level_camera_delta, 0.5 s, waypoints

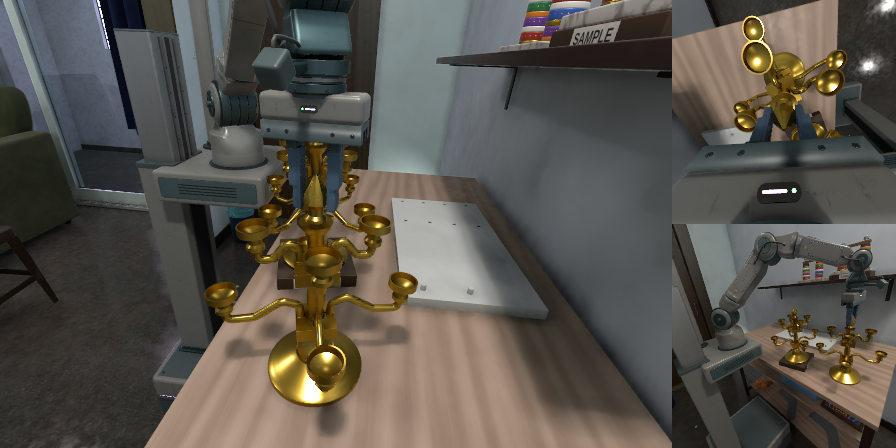R -19 151 366, 1 100 0, -97 1 25, 31. Base. Camera 439, 2 45 89, 100 -3 0

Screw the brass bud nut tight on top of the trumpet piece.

R500500501501625501469 B500500500
